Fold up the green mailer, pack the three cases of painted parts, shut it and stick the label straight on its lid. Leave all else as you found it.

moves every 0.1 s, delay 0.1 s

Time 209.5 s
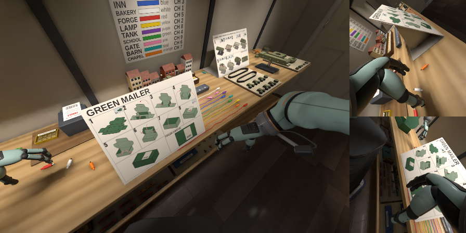C547 R553595302500600500401500512070t513498605i518581605m503581605e635540259 L403597284496600503437500423067t513501605i518421606m503421606e387515205 E498539

E588495
E616493
E631492
E633492
E619493
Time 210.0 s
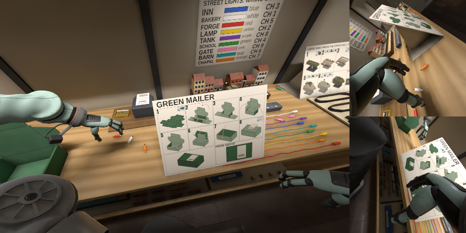C544 R583596268500600500421500561070t513498605i518581605m503581605e633542190 L444598329498600505406500465067t513501605i518421606m503421606e391516268 E528537

E593494
E558496
hold
hold
hold
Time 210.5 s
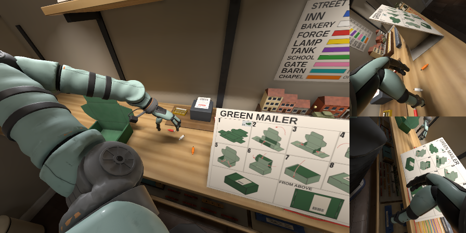C541 R592598234500600500451500587070t513498605i518581605m503581605e607543143 L489600345500600505400500505067t513501605i518421606m503421606e415518310 E551535

hold
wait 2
L517502509507502499500e506507516
L534506519513504499500e515511531
L541507522515505499500e523510535
L542506522515505498500e524512534
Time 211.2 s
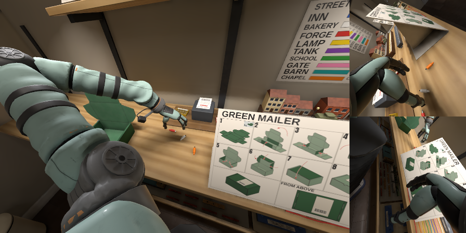C541 R592598234500600500451500587070t513498605i518581605m503581605e607543143 L497601350501599514400500508067t513501605i518421606m503421606e419520318 E552535

L543504520512504497500
L542502519509503497500
L542501519506501498500
L543499519504500499500
L544498519
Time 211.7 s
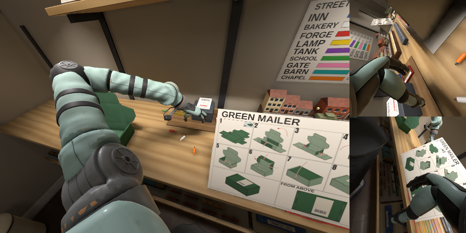C541 R592598234500600500451500587070t513498605i518581605m503581605e606543143 L520605362505595532401500515067t513501605i518421606m503421606e430536336 E552535

L544498518
L545498517
L544497517
L544497518
L541498516
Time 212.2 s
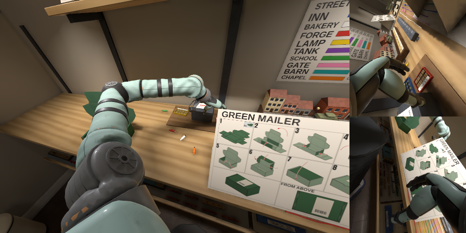C541 R592598233500600500451500587070t513498605i518581605m503581605e606543142 L544605372505594533401500515067t513501605i518421606m503421606e448557348 E552535

L525498509
L508498502
hold
L499498499
hold
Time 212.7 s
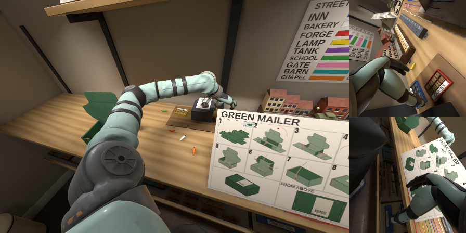C541 R592598233500600500451500587070t513498605i518581605m503581605e606543142 L555604377505594533401500515067t513501605i518421606m503421606e459562351 E552535

Le503510500
Le502523498
Le504528497
Le506528496
Le508530495
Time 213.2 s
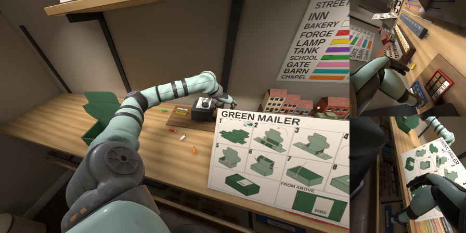C541 R592598233500600500451500587070t513498605i518581605m503581605e606543142 L555604377505594533401500515067t513501605i518421606m503421606e460569350 E552535

Le508525495
hold
hold
hold
L500517500
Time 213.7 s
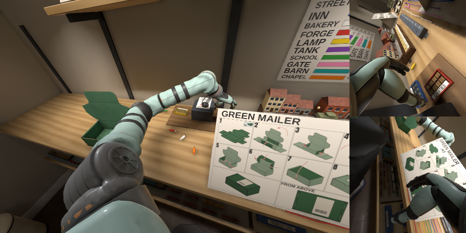C541 R592598233500600500451500587070t513498605i518581605m503581605e606543142 L555604377505594533401500515067t513501605i518421606m503421606e462578348 E552535

L501536500500501500500
L501541500
L501538500
L500534500
L499527499
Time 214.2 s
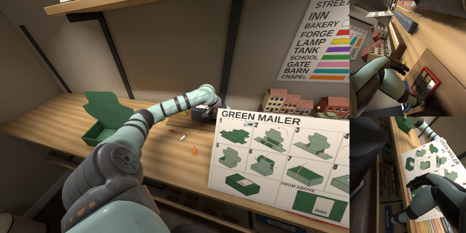C541 R592598233500600500451500587070t513498605i518581605m503581605e606543142 L556621378505594533401500516067t513501605i518421606m503421606e462587345 E552535

L499515499
hold
hold
Lt500498500i500501500m500502500
Lt500496500i500503500m500504500
Lt500496500
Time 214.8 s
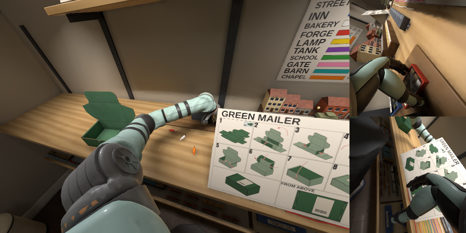C541 R592598233500600500451500587070t513498605i518581605m503581605e606543142 L556629378505594533401500516065t513499605i518421606m503422606e463591344 E552535

Lt500496500m500505500
Lt500496500i500503500m500505500
Lt500496500i500503500m500505500
Lt500496500i500503500m500505500
Lt500496500i500504500m500505500
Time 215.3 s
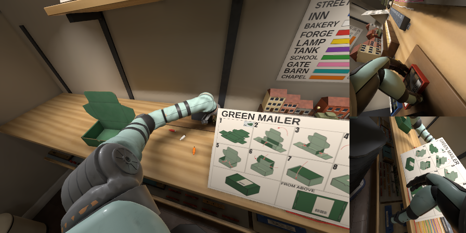C541 R592598233500600500451500587070t513498605i518581605m503581605e606543142 L556629378505594533401500516056t513494605i518424606m503428606e463591344 E552535

Lt499500500m500501500
Lt500501500i500504500
Li500504500
Li500504500
Li500504500
Li500504500
Li500504500
Li500505500
hold
Li500499500
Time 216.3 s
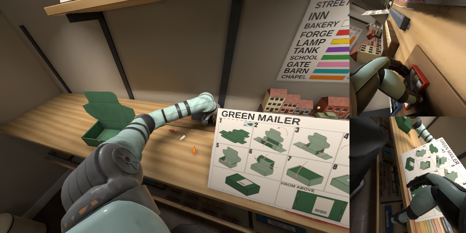C541 R592598233500600500451500587070t513498605i518581605m503581605e606543142 L556629378505594533401500516052t513495605i518430606m503430606e463591344 E552535

Lt500493500i500503500m500503499
Lt500486499i500507499m500505499
Lt501482499i500511499m500506499
hold
Lt501483499i500513499m501508499
Lt500484498
hold
L499496499t500483498
L499482499
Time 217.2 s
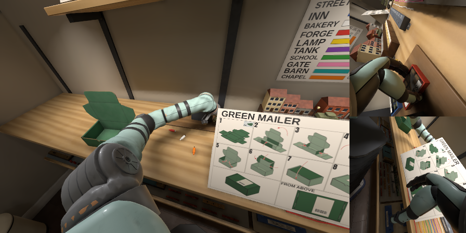C541 R592598233500600500451500587070t513498605i518581605m503581605e606543142 L556629378505594533401500515049t513493605i518431605m504431605e463591344 E552535

L499465499
L497455499
L494454497
L486461493
L476470490t502482498i499511498e478485501
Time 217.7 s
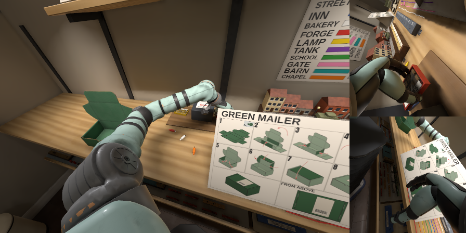C541 R592598233500600500451500587070t513498605i518581605m503581605e606543142 L555612377505594534401500516049t512493605i518432606m504431605e461582347 E552535

L464483486
L454493482
L449498479500500500500
L448500478
L448501478e448477477
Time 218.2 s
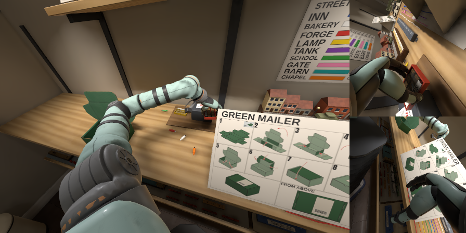C541 R592598233500600500451500587070t513498605i518581605m503581605e606543142 L535604369506594534401501515049t513493605i518432605m504431605e439572344 E552535

L449501478e453485473
L449501480e455501468
L447500482e456514462
L445499486499499501500e460520458
L444500488
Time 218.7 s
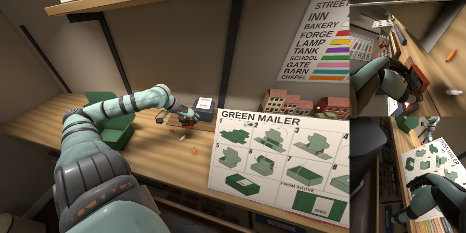C541 R592598233500600500451500587070t513498605i518581605m503581605e606543142 L507604358506594534401501516049t514493605i518432605m504431605e413569327 E552535

L444500489
L444499489
L444499489
L444499490
L444499493500500501500
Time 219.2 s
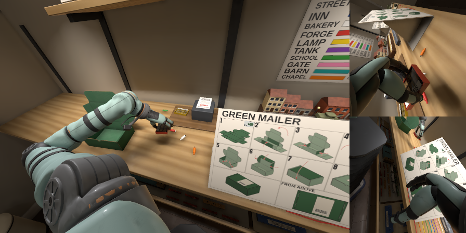C541 R592598233500600500451500587070t513498605i518581605m503581605e606543142 L478604351506594534401501515049t514493605i518432605m504431605e396578300 E552535

L444500496
L445500503500501501500
L446499509500502501500
L446499513
L446500516500502501500e499498498
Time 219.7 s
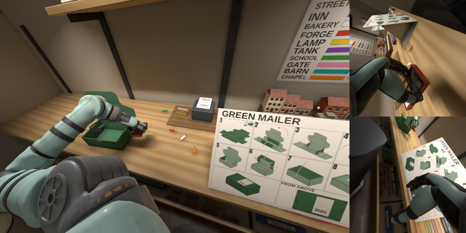C541 R592598234500600500451500587070t513498605i518581605m503581605e606543143 L446604352507594534402501518049t514493605i518432605m504431605e391578280 E552535

L446500517500502501500e502504505
L446499517500502501500e502501511
L447499517500502501500e500493512
L451499516500502501500e500490515
L469499509
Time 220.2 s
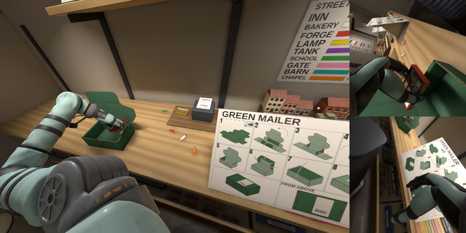C541 R592598234500600500451500587070t513498605i518581605m503581605e607543143 L420605360509594533403501522049t514493605i518432605m504431605e392578284 E552535

hold
hold
L499498499
hold
L499501499
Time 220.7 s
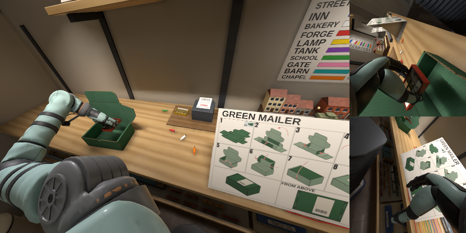C541 R592598234500600500451500587070t513498605i518581605m503581605e607543143 L412605363508594533403500523049t514493605i518432605m504431605e392576286 E552535

L498515499
L498529500
L498533500
L499531499
L499528499500499500500
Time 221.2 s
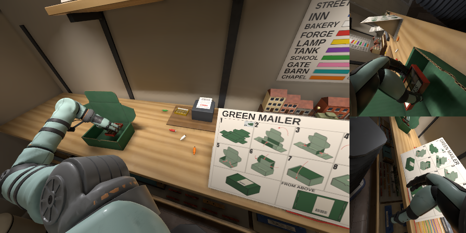C541 R592598234500600500451500587070t513498605i518581605m503581605e607543143 L411617363508594533403501523049t514493605i518432605m504431605e395585286 E552535

L499524499
L499520499
L499517499t500487499i500508499m499505499
L500509499t500495500i500503500m500502500
Lt500501500i500499500m500499500
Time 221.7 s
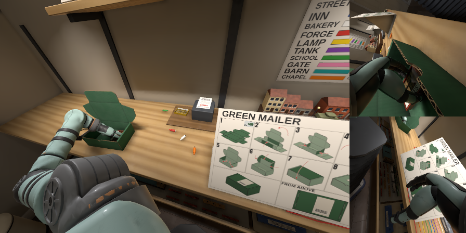C541 R592598234500600500451500587070t513498605i518581605m503581605e607543143 L411630363508594533403501522049t514493605i518432605m503431605e397591286 E552535

Lt500501500i500499500
Lt500502500i500498500m500498500
Lt500502500i500498500m500497500
Lt500505500i500493500m500493500
hold
Lt500502500
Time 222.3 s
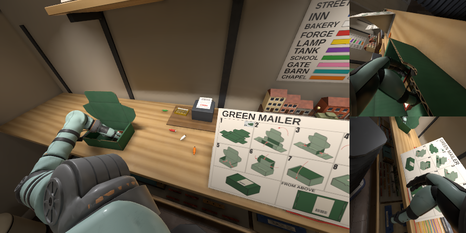C541 R592598234500600500451500587070t513498605i518581605m503581605e607543143 L411630363508594533403500522059t513498605i518426605m503426606e397591286 E552535

Lt499499500
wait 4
L501499500
hold
hold
L500498499
hold
L500495499
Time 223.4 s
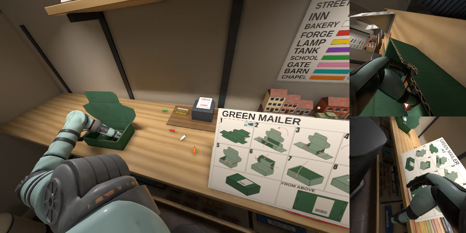C541 R592598234500600500451500587070t513498605i518581605m503581605e607543143 L411630363508594533403500522062t513498605i518423605m503423606e398591286 E552535

L500478499
L500461499
L503455498500499500500
L505459498e493481499
L504475498499499500500e500498503
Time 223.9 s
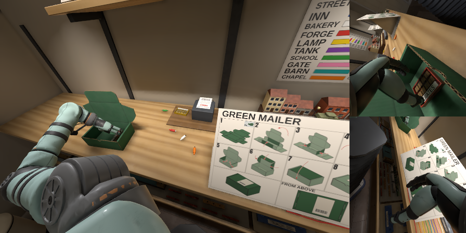C541 R592598234500600500451500587070t513498605i518581605m503581605e607543143 L412617363507594533402500522062t513498605i518423605m503423606e394583285 E552535

L501491499e507515507
L500498500e511523509
L506494498499498500500t500502500i500498500m500498500e509519503
L518485494498494500500
L531482491495490500500
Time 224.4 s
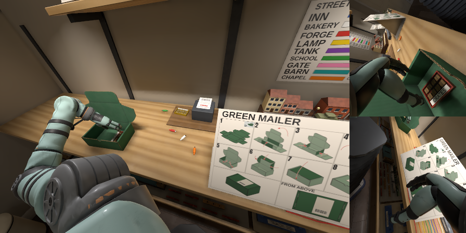C541 R592598234500600500451500587070t513498605i518581605m503581605e607543143 L414610362507594532402500519063t512498605i518423605m503423606e397589288 E552535

L541488487493487500500
L548494486493485499500
L550496486492485499500e501505496
L550497488492485499500e502503503
L551497493492485498500e502499511
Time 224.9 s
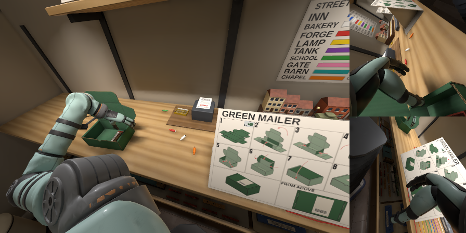C541 R592598234500600500451500587070t513498605i518581605m503581605e607543143 L438605356498598520400500492066t512500605i518421605m503421606e396589285 E552535

L551497500493485498500e503496520
L550498506493486497500e506496528
L550498511494487496500e510495534
L550498514494487497500e513493539
L550498515494487497500
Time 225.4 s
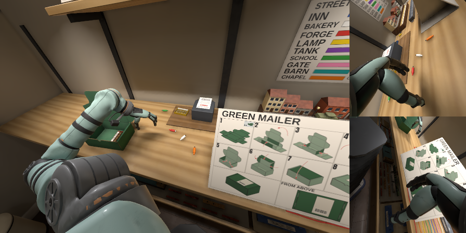C541 R592598234500600500451500587070t513498605i518581605m503581605e607543143 L466604358498600506406500465066t512500605i518421605m503421606e400586302 E552535

L550499516494487496500
L550499517495487496500
L549498516496486497500e525487539
L548498516497486497500e530492537
L549498517498487497500e532494535
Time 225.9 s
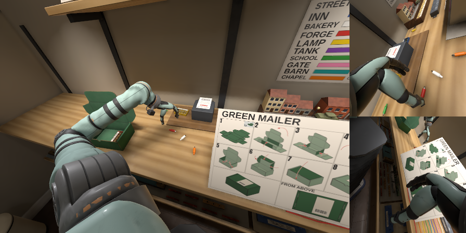C541 R592598234500600500451500587070t513498605i518581605m503581605e606543142 L493604367502600495418499443066t512500605i518421605m503421606e413578324 E552535

L549499517499487497500
L549498518499486497500
L548498518499486496500e542496528
L548498518499486496500e546508524
L548499517499487497500e551514521
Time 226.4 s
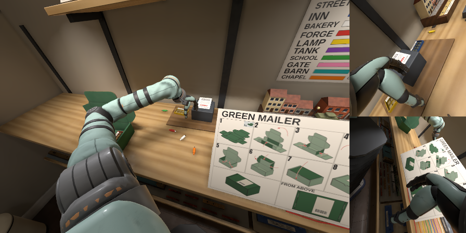C541 R592598233500600500451500587070t513498605i518581605m503581605e606543142 L518604376508599492433500425066t512500605i518421605m503421606e429574338 E552535

L548499517499487497500
L549498518500487497500
L549498518500488498500
L548499518501488499500
L547499519501488500500
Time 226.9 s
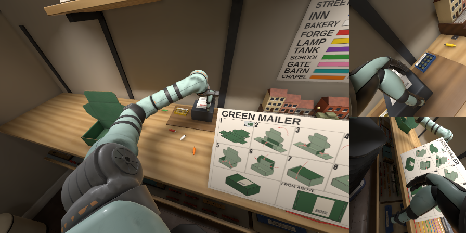C541 R592598233500600500451500587070t513498605i518581605m503581605e606543142 L544604387514599492453499412066t512500605i518421605m503421606e458579347 E552535

L546499519501488500500
L547499519502488500500
L536498514502491500500
L516498506
L502499501
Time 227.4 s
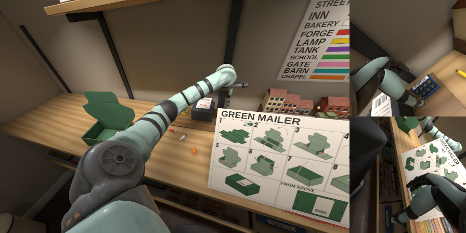C541 R591598233500600500451500587070t513498605i518581605m503581605e605543142 L568604397514599495472499404066t512500605i518421605m503421606e489577346 E552535

L498499500501499499500
L498499500
hold
L500507501
L500520504
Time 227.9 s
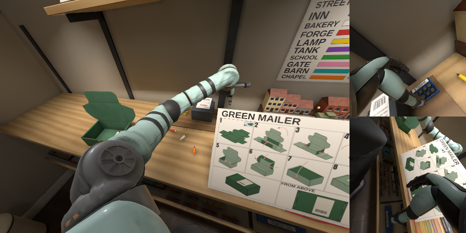C541 R592598233500600500451500587070t513498605i518581605m503581605e606543142 L569604398515599496474500403066t512500605i518421605m503421606e490577346 E552535

L500529505
L500531505
L500529504
L500526503
L500524502
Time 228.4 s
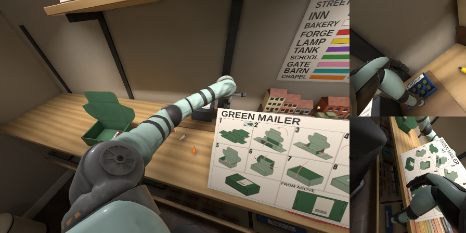C541 R591598233500600500451500587070t513498605i518581605m503581605e605543142 L570620401515599496474500403066t512500605i518421605m503421606e492583343 E552535

L499521501
L499515500
L499506499
L499500499
hold
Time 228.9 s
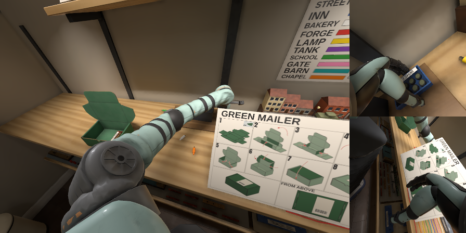C541 R591598233500600500451500587070t513498605i518581605m503581605e605543142 L570629401515599496474500403066t512500605i518421605m503421606e493586342 E552535

Lt500495500i500506500m500505500
hold
Li500506500
Lt500496500i500506500m500505500
Lt500496500i500506500m500505500
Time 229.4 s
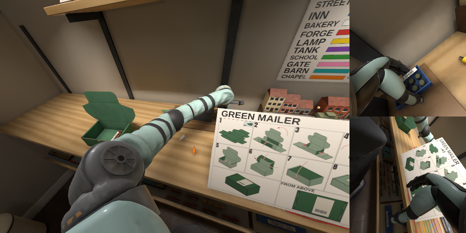C541 R591598233500600500451500587070t513498605i518581605m503581605e605543142 L570629401515599496474500403056t513496605i518427605m504426606e493586342 E552535

Lt500496500i500505500m500505500
Lt500501500i500500501m500505500
Lt500495500i500504500m500502499
Lt501488499i500508499m500504499
Lt501482499i500512499m500506499
hold
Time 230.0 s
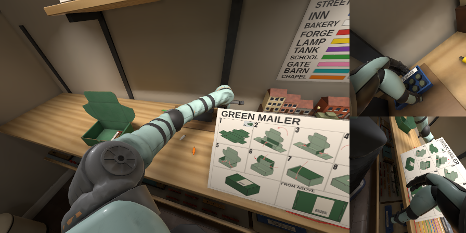C541 R591598233500600500451500587070t513498605i518581605m503581605e605543142 L570629401515599496474500403051t512493604i518431605m504428605e493586342 E552535

Lt501484499i499513499m500508499
Li499514498
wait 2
L498481496
L497463494
L495455493
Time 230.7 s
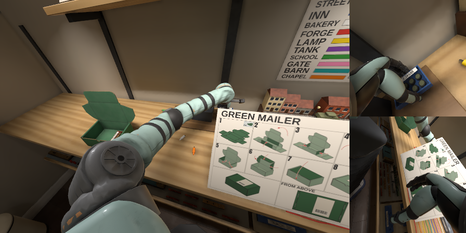C541 R591598233500600500451500587070t513498605i518581605m503581605e605543142 L570624401515599496474500403049t512492605i518431605m504430605e492585342 E552535

L493454493500501500500
L486460490500503500500t502483498m500505499
L476469486500505500500e472492509
L464482483499507500500
L455491480499509500500
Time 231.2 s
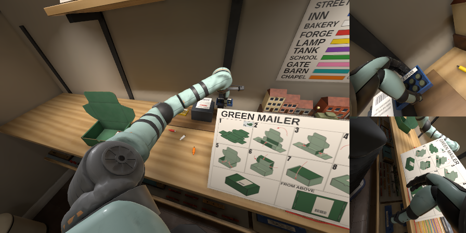C541 R591598233500600500451500587070t513498605i518581605m503581605e605543142 L562605395515599496469501405049t513492605i518431605m503430605e482580346 E552535

L451497478499510501500
L449499478499511501500
L449499478499510500500
L449499479499509500500
L448499480498509501500e445484486
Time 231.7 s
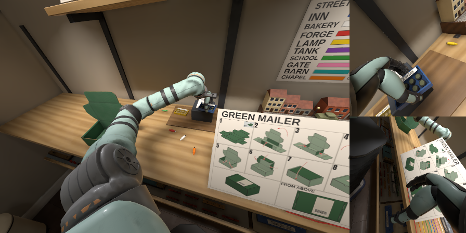C541 R592598233500600500451500587070t513498605i518581605m503581605e606543142 L533605383515599494451502413049t513493605i518431605m503430605e445577345 E552535

L447499480498508501500e446483481
L448498480499508501500e448485476
L449498480499508501500e453493472
L449499480499508501500e456504467
L448499480499507501500e461514463
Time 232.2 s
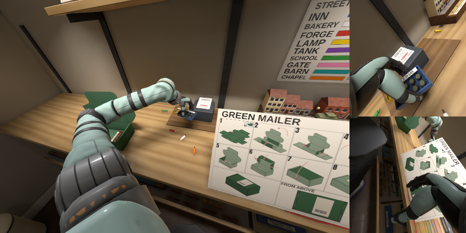C541 R592598233500600500451500587070t513498605i518581605m503581605e606543142 L505604372513599491438501422049t513493605i518431605m503430605e417574330 E552535

L447498481499506501500
L447498482500504501500
L447499482
L447499482
L447499482e479510454
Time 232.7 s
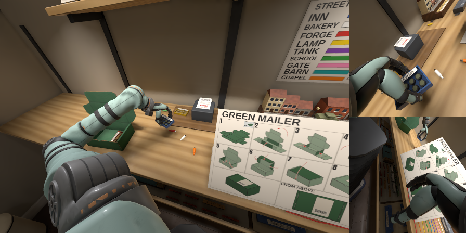C541 R592598234500600500451500587070t513498605i518581605m503581605e607543143 L480604363512599491434501425049t513493605i518431605m503430605e403581311 E552535

L447499483499499501500e483509454
L447499485499498501500e486506455
L447499487499497501500t500483498
L446499493499495500500
L446499499500492501500
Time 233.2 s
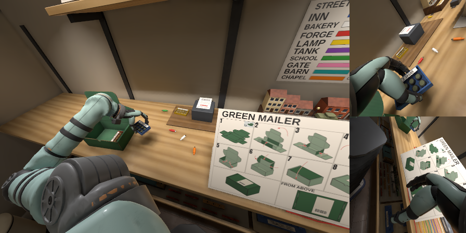C541 R592598234500600500451500587070t513498605i518581605m503581605e607543143 L451604355513599490436501423049t513493605i518431605m503430605e395585286 E552535

L447499506500489501500e497500479
L447499511500487501500e499500488
L447499514500487501500e499499493
L447499514500486500500e499498497
L447500514500486500500e499498500
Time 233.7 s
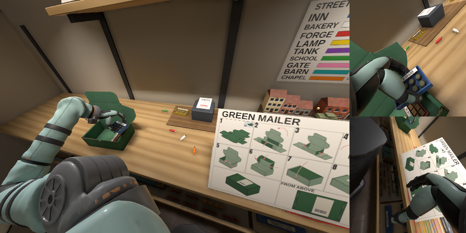C541 R592598234500600500451500587070t513498605i518581605m503581605e607543143 L423605360514599493454501411049t512493605i518431605m503430605e393585276 E552535

L447500514500486501500e499497503
L448499514500486501500e499496506
L451499512500487501500e499495508
L469499507500492501500e500498506
hold
